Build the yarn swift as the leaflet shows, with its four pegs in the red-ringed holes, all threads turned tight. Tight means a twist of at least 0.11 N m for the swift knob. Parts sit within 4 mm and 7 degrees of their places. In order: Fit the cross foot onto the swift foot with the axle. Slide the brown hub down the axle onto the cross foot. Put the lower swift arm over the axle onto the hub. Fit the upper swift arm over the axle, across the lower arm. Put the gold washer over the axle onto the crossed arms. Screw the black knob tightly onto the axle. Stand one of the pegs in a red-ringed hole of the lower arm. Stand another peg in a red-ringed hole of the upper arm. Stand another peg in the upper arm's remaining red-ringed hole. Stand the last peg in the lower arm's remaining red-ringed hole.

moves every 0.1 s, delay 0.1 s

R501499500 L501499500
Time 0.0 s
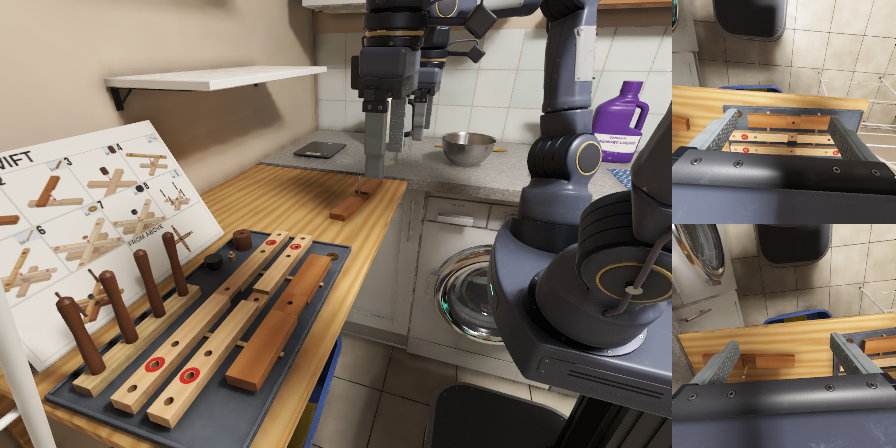C527 R544536433500600500464500407110e619468454 L513527354500600500465500406110e579470311

B503500494
B509501480
B518501463
B525501450
B529501441
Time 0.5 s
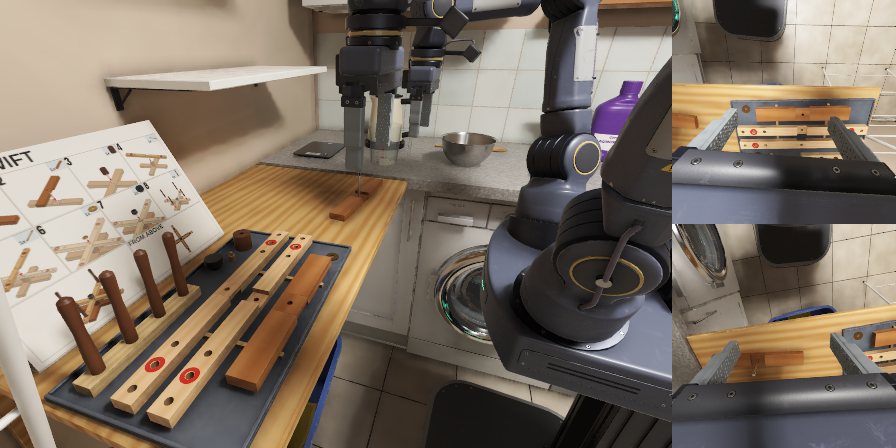C527 R543535442500600500455500411110e619468456 L505527367500600500455500410110e565470318

B529501441
R502500500 B524501449
L503499499 B517501462
B509500481
hold
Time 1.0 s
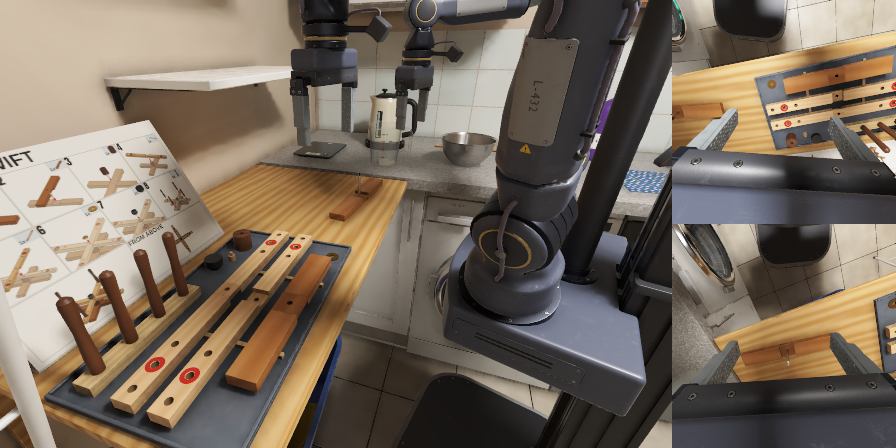C527 R544536459500600500441500419110e622468460 L493527390500600500441500419110e546470332

hold
hold
hold
hold
hold
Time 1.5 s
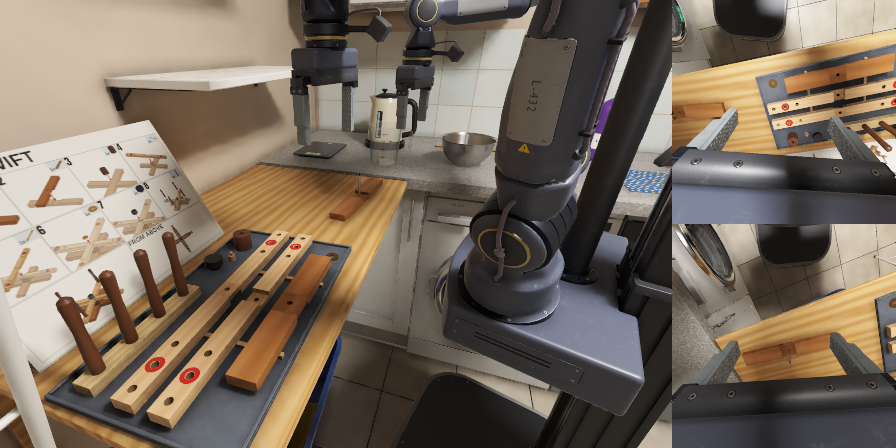C527 R544536458500600500441500419110e621468460 L493527390500600500442500419110e546470332

hold
R508499503500502500500 L499504495500502500500
R515499508500505500500 L496510490500505500500
R524499513500508500500 L495515488500510500500
R531499517500510500500 L495519487500514500500
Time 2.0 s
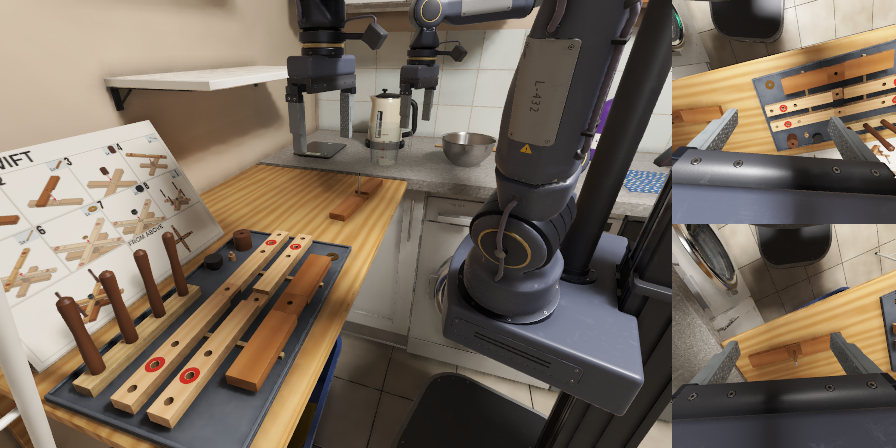C527 R549536462500600500436500423110e627469460 L492532387501600500435500424110e546470331

R536498519500511500500 L495522487500516501500
R537498520500512500500 L495523487500518501500
R538498521500513500500 L494524486500518500500
R537499521500513500500 L494523487500518500460
R537499520500512500500 L495523488500518500460
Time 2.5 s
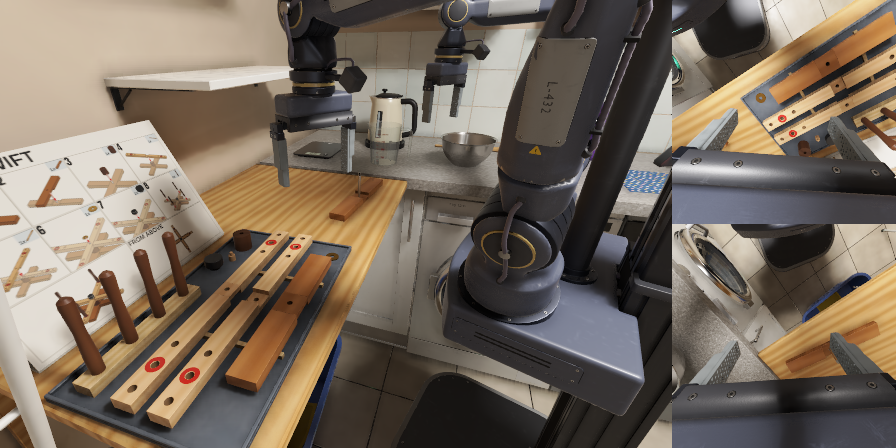C527 R571535474500600499419499442110e646472459 L488546379500600500412500452110e547470331

R537498520501512500500 L495524488500518501460
R537498520501512499500 L494524488500518501500
R538499520500512499500 L494524488500518500460
R537499520500512500500 L495524488500517500469
R537498520500512500500 L495524489500518500500
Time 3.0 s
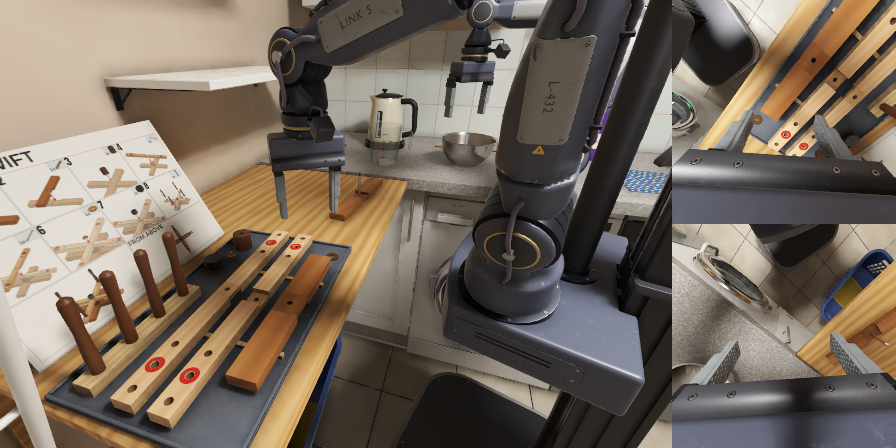C527 R589535485499600500408499460110e661476454 L485558373500600500402500481058e545470332

R537498520500512499500 L495525489500518500500
R536499520501512499500e516508490 L494525489500518501500
R534499519501511500500 L495524489500518501500
R532498518500511500500 L495524490500518500500
R524499513500508500500 L496524491500516500500
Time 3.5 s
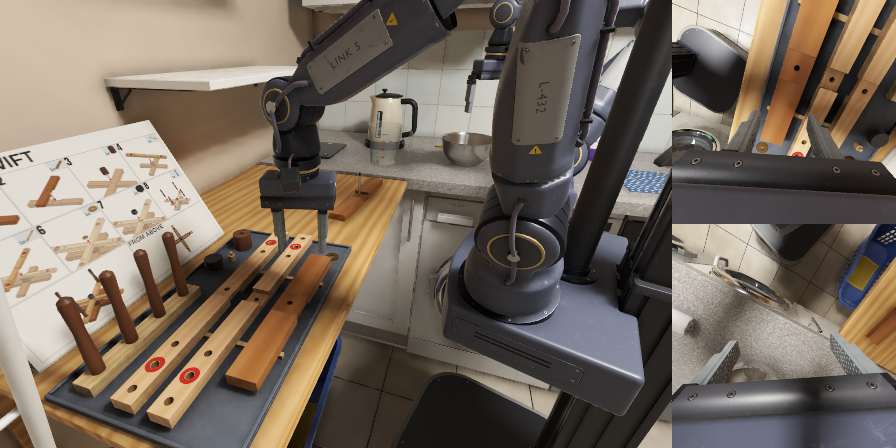C527 R608534496499600500402499481110e669480448 L482572368500600500401500515056e539471335

R515499508500505499500 L496523492500514500500
R507499503 L497520493500510500500
L498516495500505501500
R500500500501500500500 L499509498500502501500
hold
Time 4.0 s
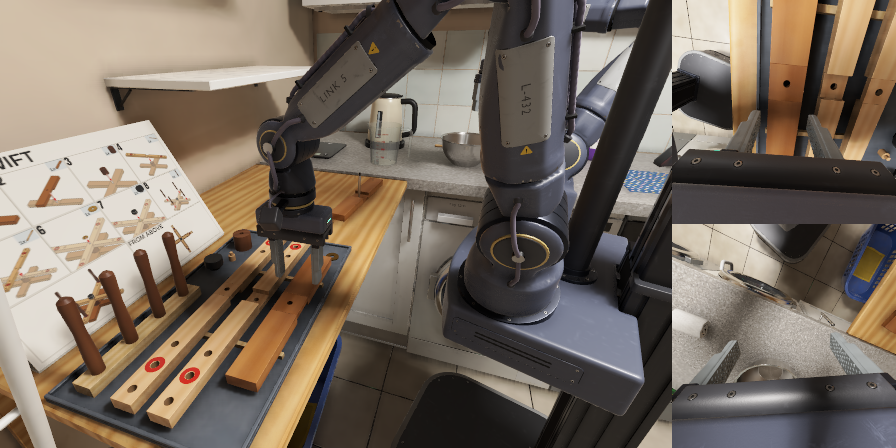C527 R611534498500600500401500486110e669480446 L480582365500600500405500531056e534472338

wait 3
R501500499
R501499499
R501499499
hold
hold
L501505500
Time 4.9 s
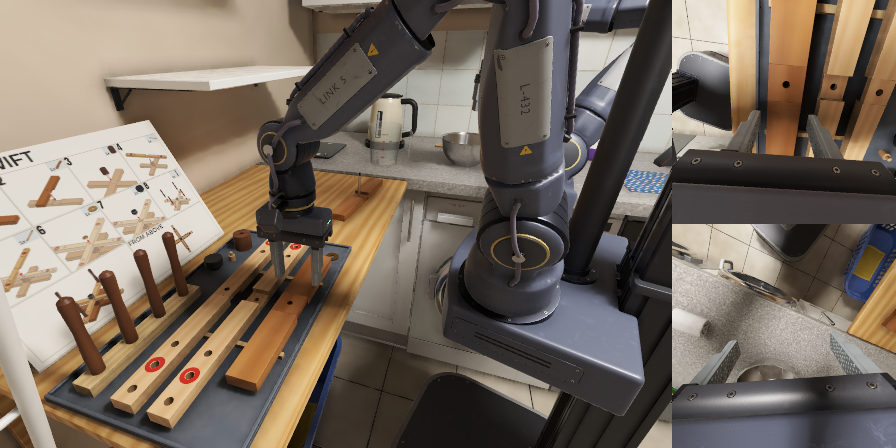C527 R611534498500600500401500485110e670481446 L480582365500600500405500531056e534472338

L502511501
L502515501
L501515500
L501512499
L501509499500500500460
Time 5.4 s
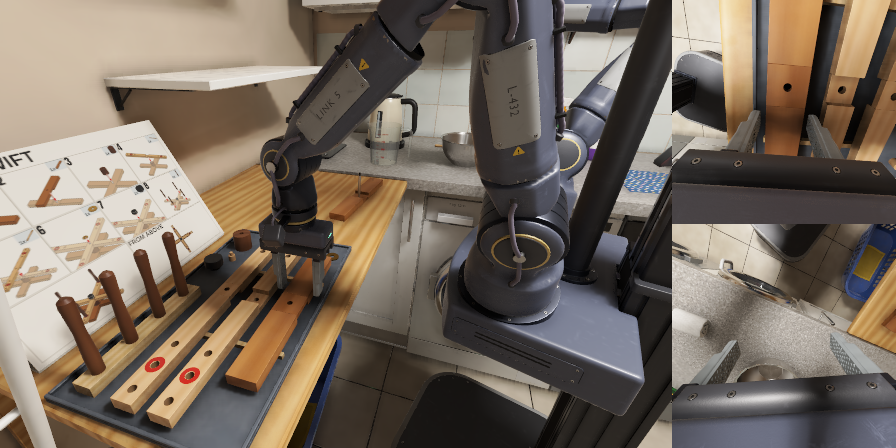C527 R611534498500600500401500485110e670481446 L481589365500600500405500531056e529474340

L500506500501500500460
L500503500500500500460
L500500500500500500500
hold
L501499499500500500460
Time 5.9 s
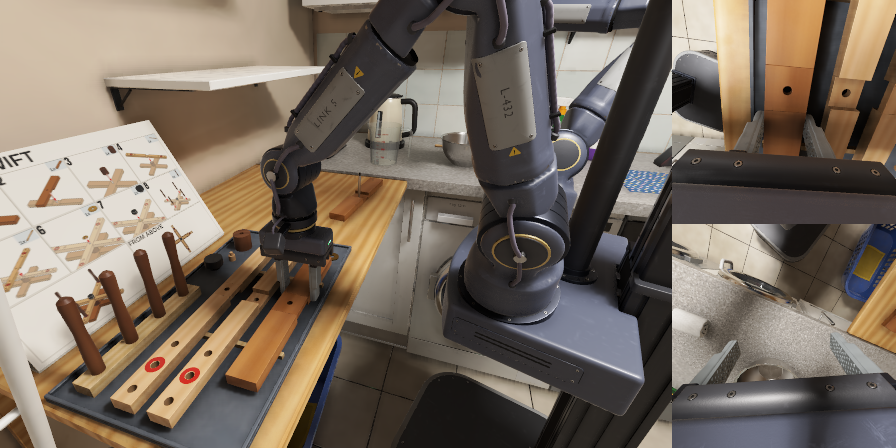C527 R611534498500600500401500485110e670481446 L481591365500600500405500531044e528474341

L501499499500500500490
L501499500500500500490
L500498500500500500490
L501489501
L501479505500498500500
L503474517500495500500
L504475529500491500500
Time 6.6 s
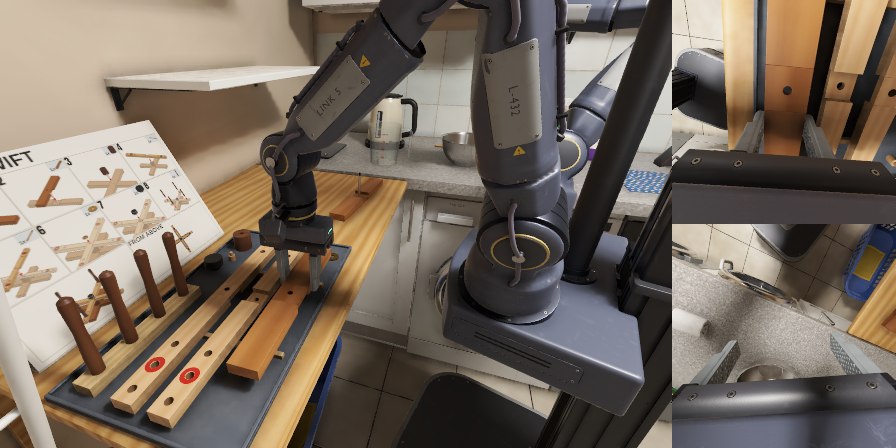C527 R611534498500600500401500485110e670481446 L481584369500600500404500527044e532473339

L505479537500486500500
L506483542500483500500
L507486544500483500500
L508488544500483500500
L509490544500482500500
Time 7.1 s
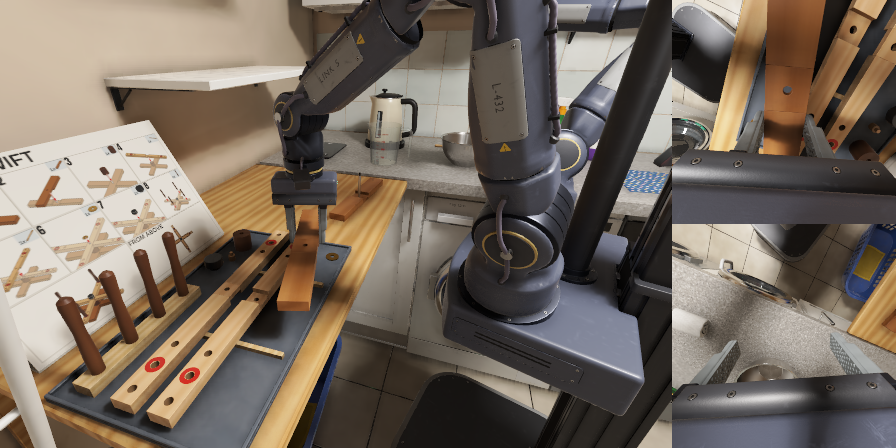C527 R611534498500600500401500485110e670481446 L484575392500600500400500497044e530472346

L509491544500482500500
L509492544501482500500
L510492545501482500500
L510493544500483500500
L510494545500482500500
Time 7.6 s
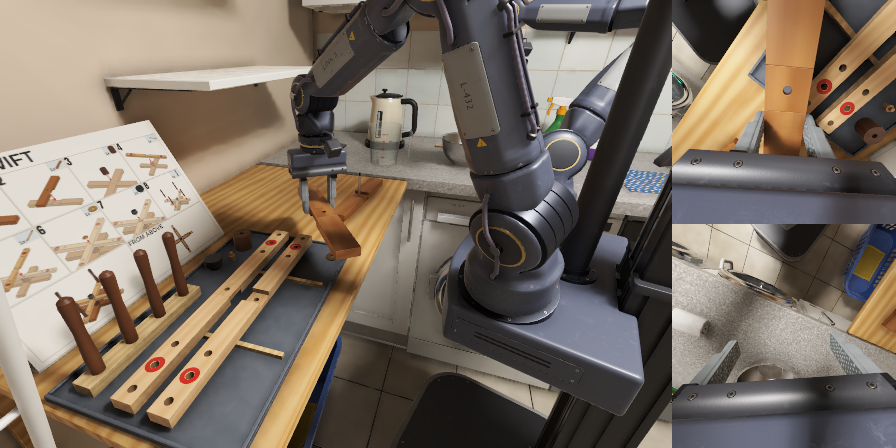C527 R611534498500600500401500485110e670481446 L489571417500600500407500464044e526474360

L511495544500482500500
L511495545500482500500
L511495545501482500500
L511496545501482500500
L511496542500483500500
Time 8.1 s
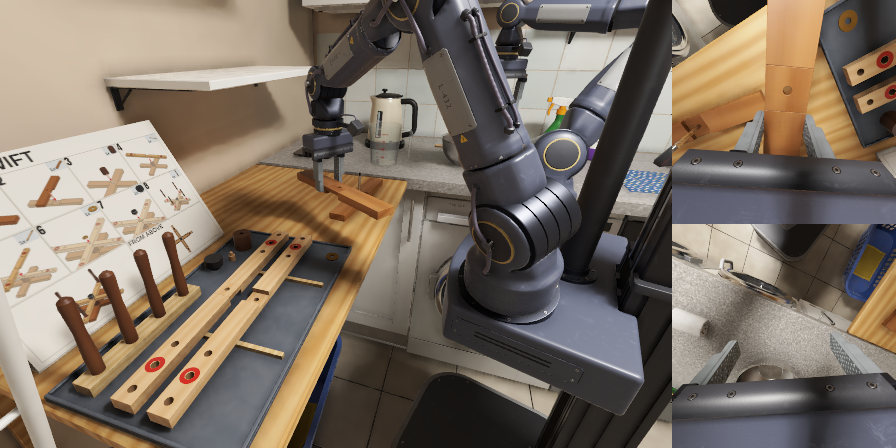C527 R611534498500600500401500485110e670481446 L494569442500600500425500434044e526478378

L512497544500482500500
L512498543500482501500
L512498544501483500500
L511499541501486500500
L510501535500489500500
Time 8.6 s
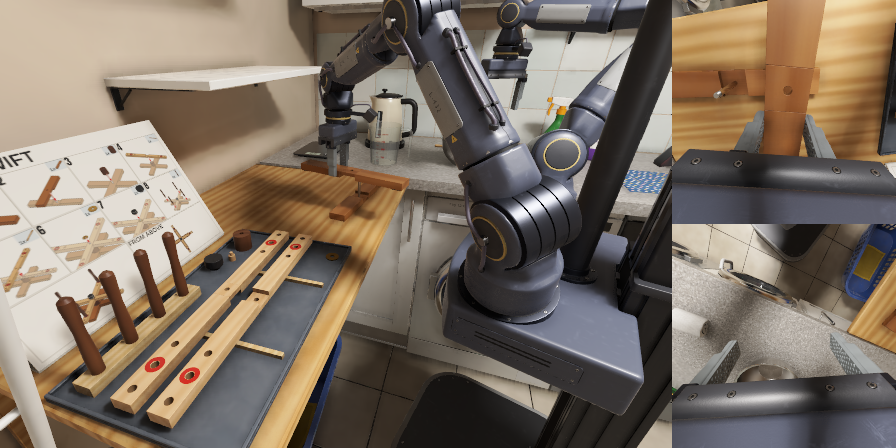C527 R612534498500600500401500485110e670481446 L500568466500600500449500414044e529485397

L509503528500493500500
L506504519501497500500
L502502509
hold
hold
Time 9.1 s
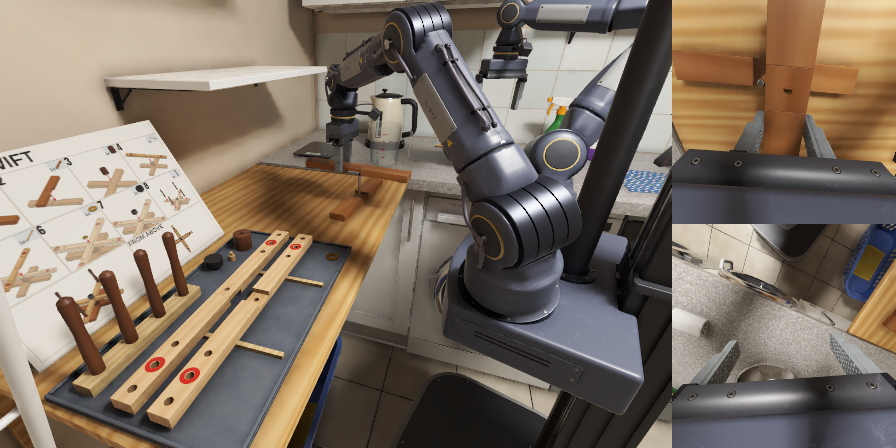C527 R611534498500600500401500485110e670481446 L502570476500600500455500411044e530491405

L501499498
L501499499
L503499503
L505499508
L506499512
L506499513
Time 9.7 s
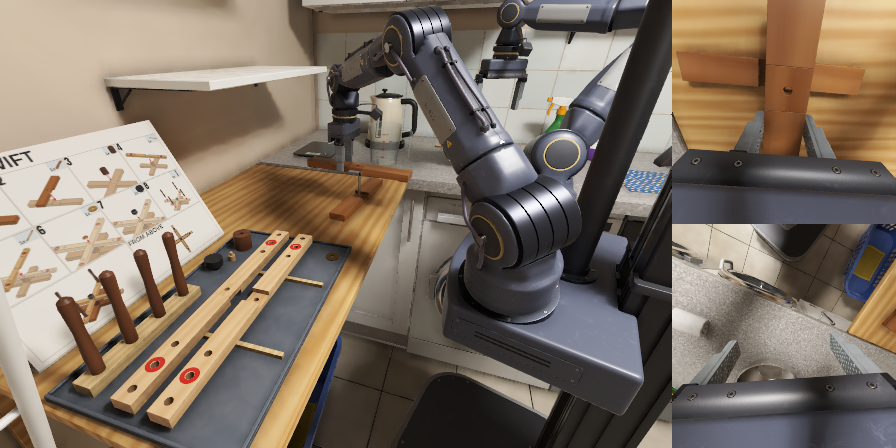C527 R612534498500600500401500485110e670481446 L504570480500600500455500411044e531493408

L505500510
L504502506
L502507502
L501510500
L500508498
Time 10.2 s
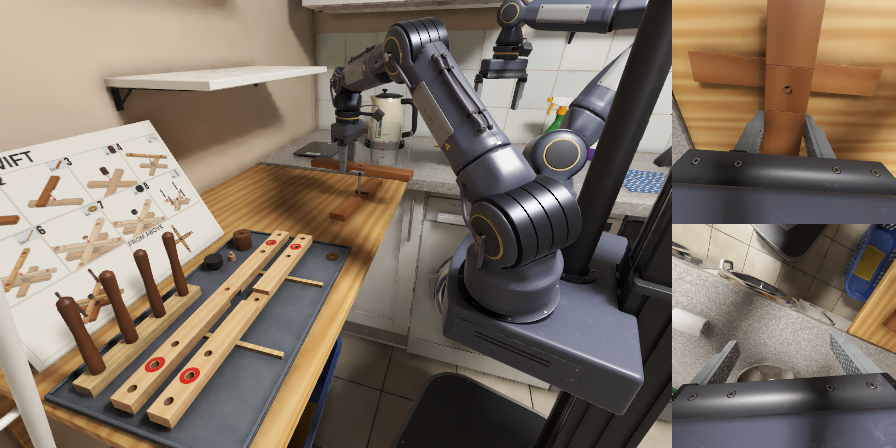C527 R612534498500600500401500485110e670481446 L505573483500600500455500411044e531496411

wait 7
L500498498
hold
hold
L501499498
L501500498
L501502499
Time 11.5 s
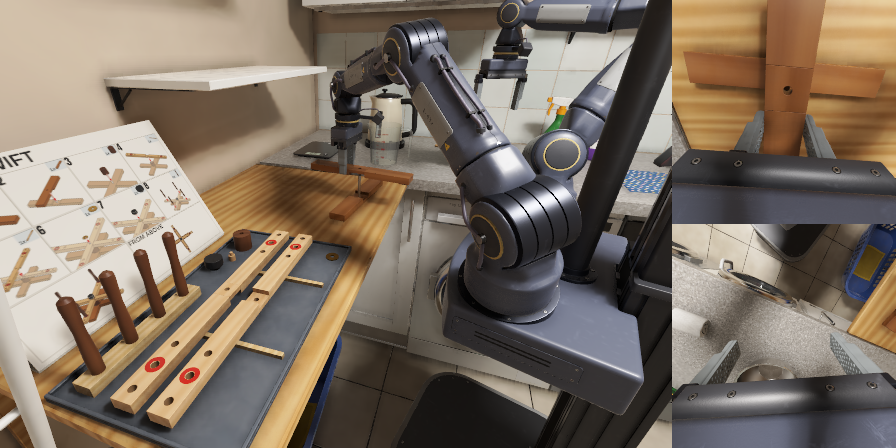C527 R612534498500600500401500485110e670481446 L505574483500600500455500411044e531496411

L500505499
L500508499
L500507499
L501503499
L500500499
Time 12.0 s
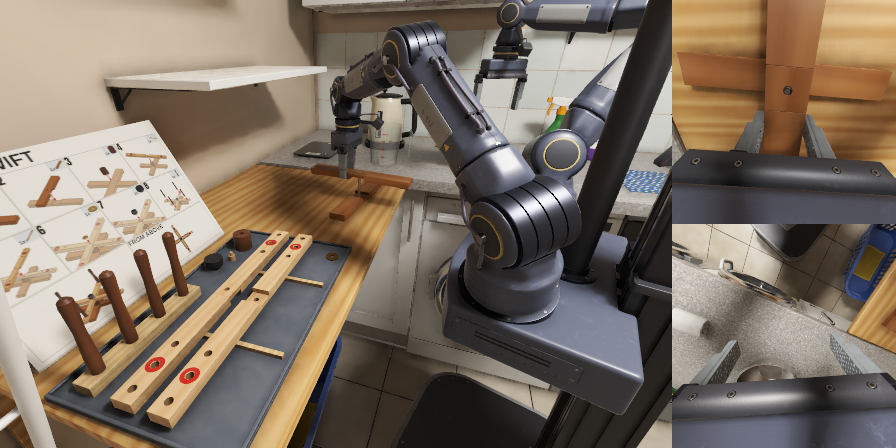C527 R612534498500600500401500485110e670481446 L505577483500600500455500411044e531497412

L499500498
L499500497
L501500497
hold
L501500499
L500500500
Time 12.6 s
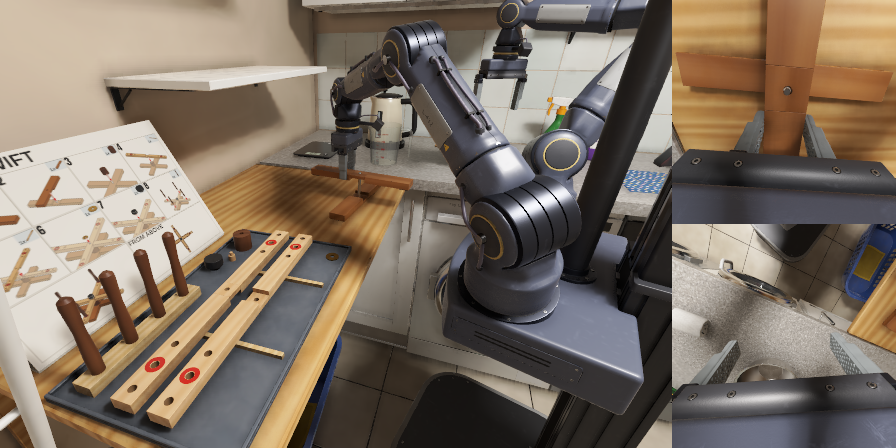C527 R611534498500600500401500485110e670481446 L505578483500600500455500411044e531497412

hold
L500499499
hold
hold
L500503498
L500508498
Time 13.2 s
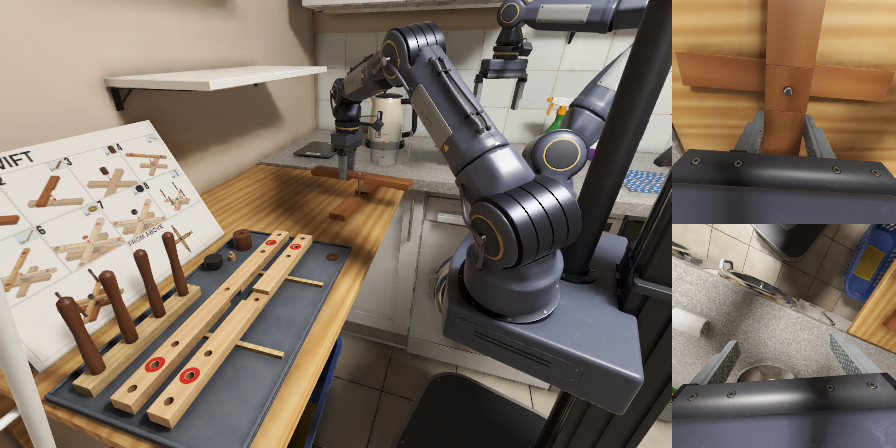C527 R612534498500600500401500485110e670481446 L505579483500600500455500411044e531497412

L500514498
L501517499
L500516499
L500514498
L500510498
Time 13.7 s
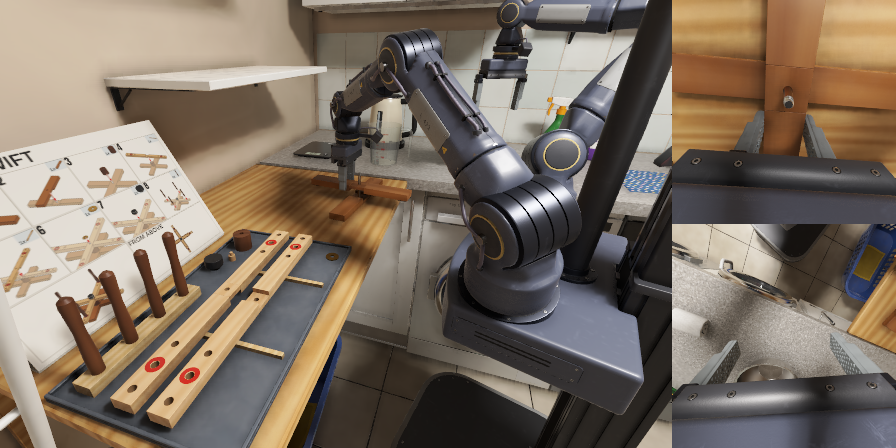C527 R612534498500600500401500485110e670481446 L505588483500600500455500411044e530500414

L501507499
L501505499
L501505498
L501503497
L501503498
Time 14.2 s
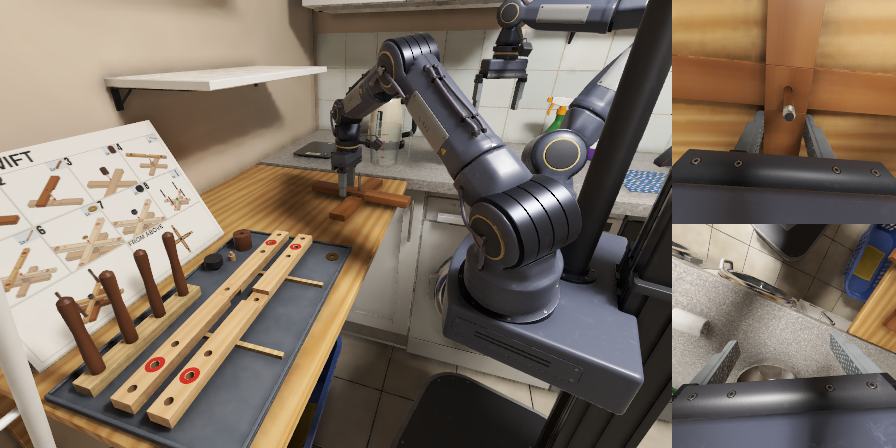C527 R611534498500600500401500485110e670481446 L505591483500600500455500411044e530501415

L500502499
L500502500
L499503501
L499504500
L500502499
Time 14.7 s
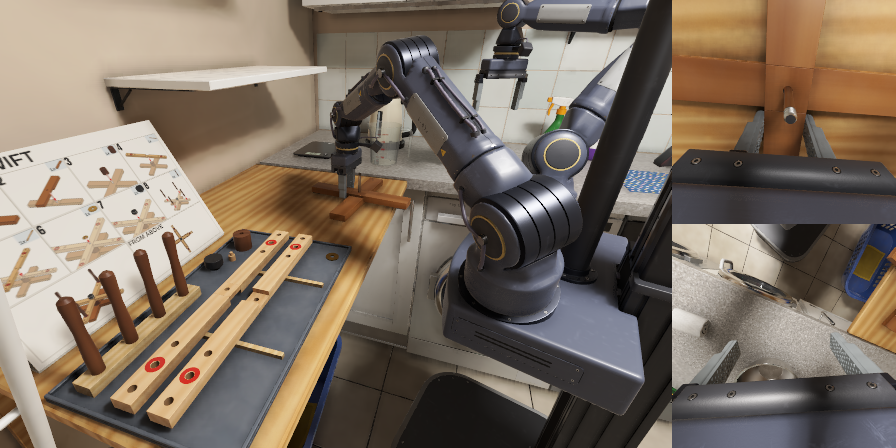C527 R611534499500600500401500485110e670481446 L505593483500600500455500411044e529502416

hold
hold
hold
L499499496500498500500
L498499492500496500500
L496499488500494500500
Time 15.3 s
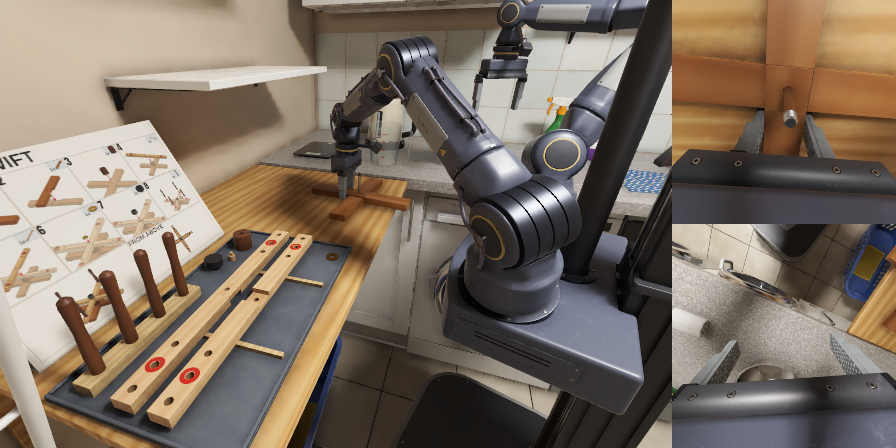C527 R612534498500600500401500485110e670481446 L505593482499600500458500409044e529501415

L495499486500494499500
L495500487499495499500
L497500491499496500500
L498500494
hold
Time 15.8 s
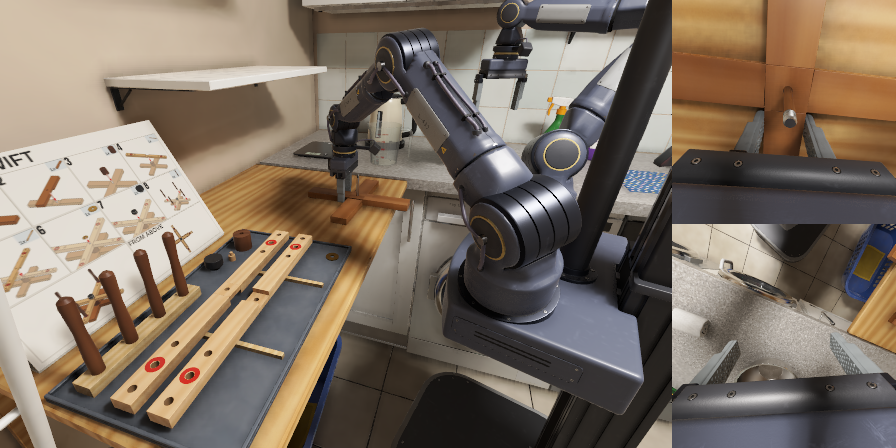C527 R612534498500600500401500485110e670481446 L503593478500600500464500407044e529499412

L500500498
hold
hold
hold
L500499499501500500511
hold
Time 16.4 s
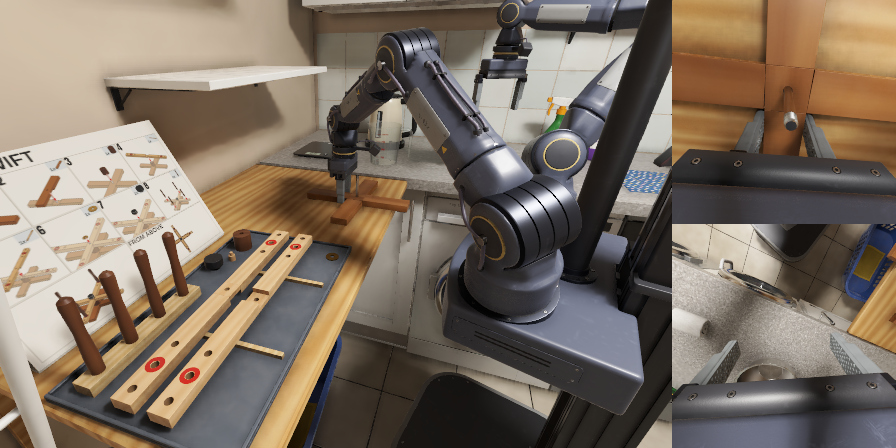C527 R611534498500600500401500485110e670481446 L503594477500600500465500406044e529499412

hold
hold
hold
hold
L501498499
L500489498
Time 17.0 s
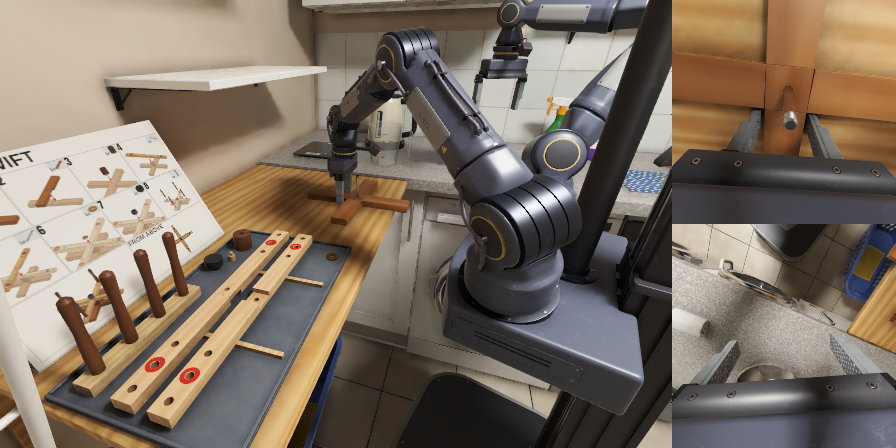C527 R611534498500600500401500485110e670481446 L503593477500600500465500406055e529499412

L497478495
L491468487500500501500
L484463480501500503500
L477467471501500504500
L471474465501500504497
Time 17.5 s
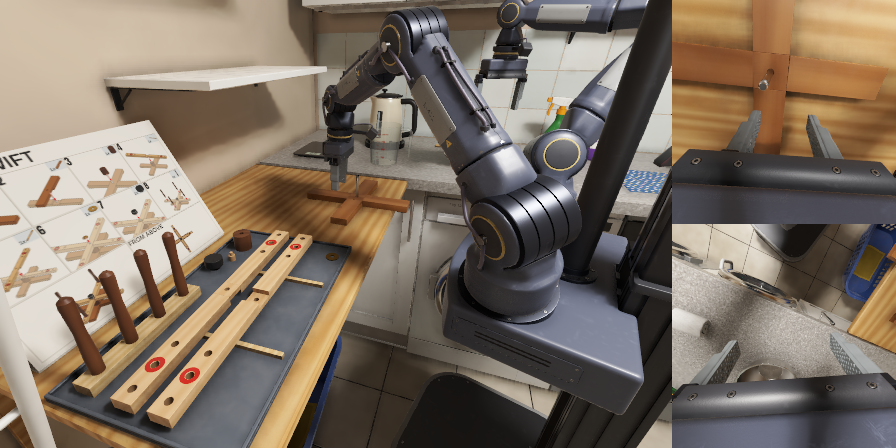C527 R612534498500600500401500485110e670481446 L496578469496600502465500406055e529489402

L468483461501500504500
L467488460502500504500
L466493458502499504500
L467496459501499504500
L467499460501500504500
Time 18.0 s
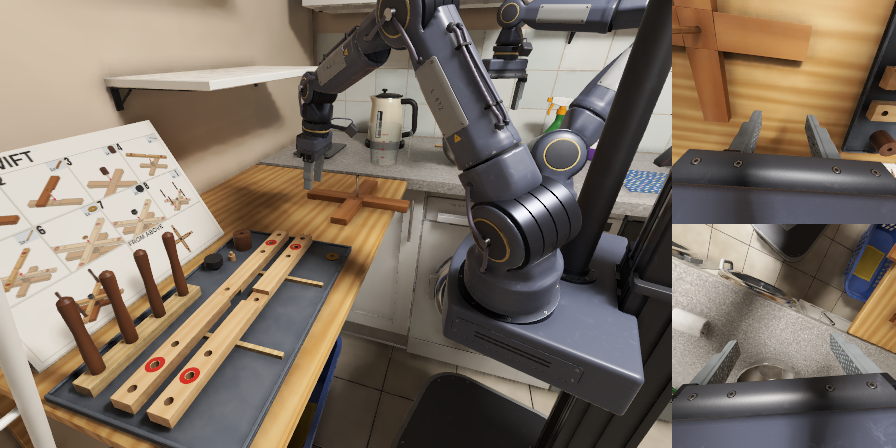C527 R611534498500600500401500485110e670481446 L478572448488599504465500406052e525481386

L467501460501500504500
L466504459501500504500
L467505460502500504500
L466507459502500504500
L466508460501500504500
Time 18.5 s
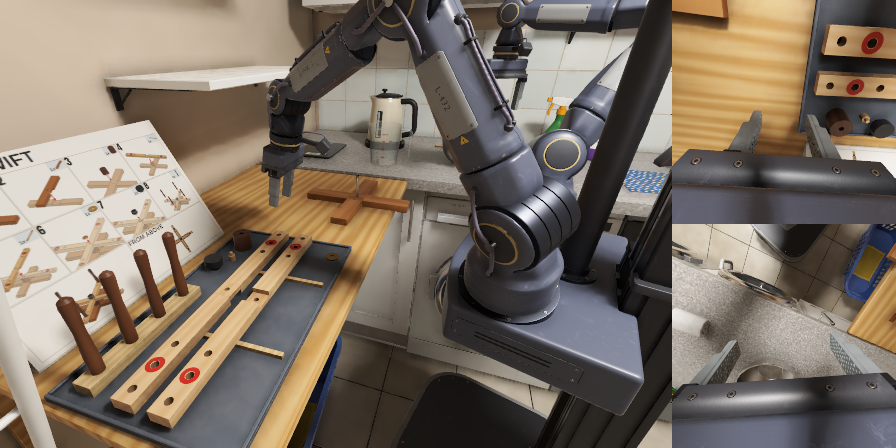C527 R611534498500600500401500485110e670481446 L460575426481598507465500406052e521479374

L468510462501500504500
L472511466501500504500
L479511475
L485510484
L493505493
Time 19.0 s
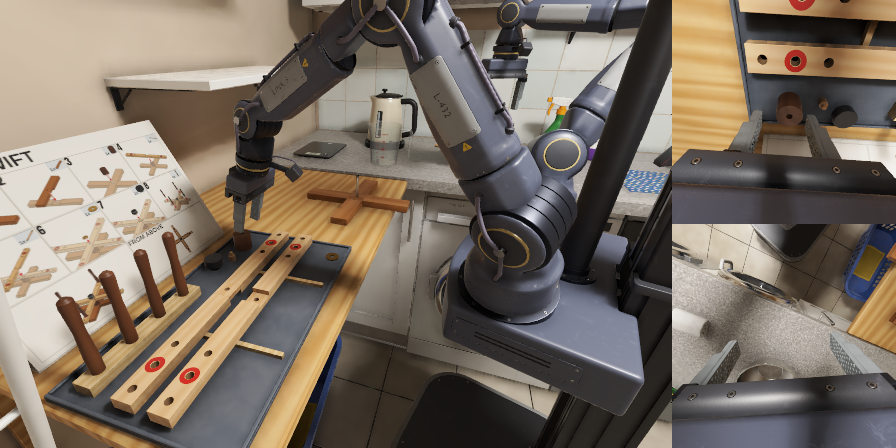C527 R611534498500600500401500485110e670481446 L446581410477597508465500406052e515482368

hold
L501499499
hold
hold
L499503500
L498506500
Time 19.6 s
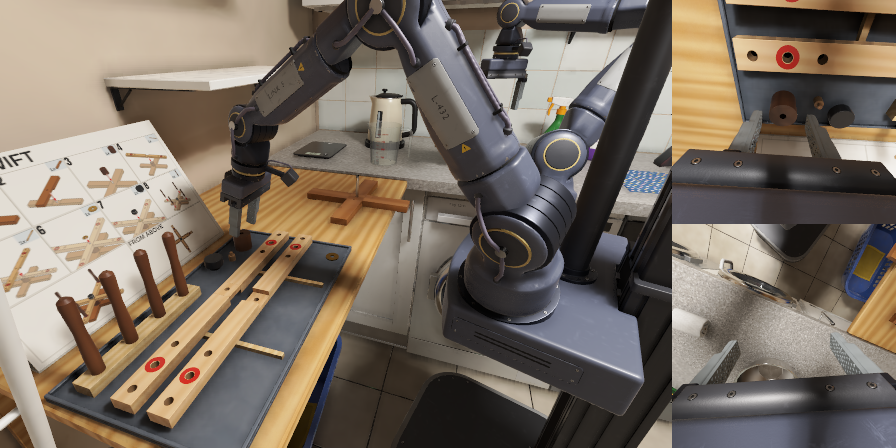C527 R611534498500600500401500485110e670481446 L446582410477597508465499406052e514482368

L497511501
L497514501
L498512500
L498509500501500500460
L499505500501500500460
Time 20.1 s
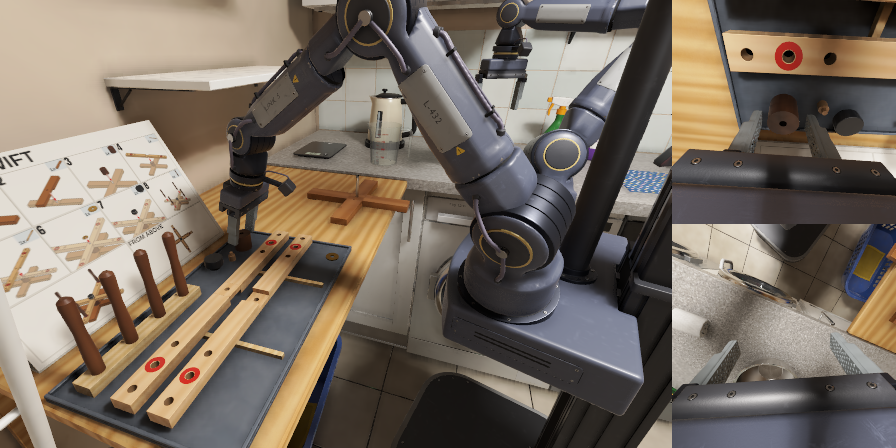C527 R611534498500600500401500485110e670481446 L444588410477597508465500406052e511485370

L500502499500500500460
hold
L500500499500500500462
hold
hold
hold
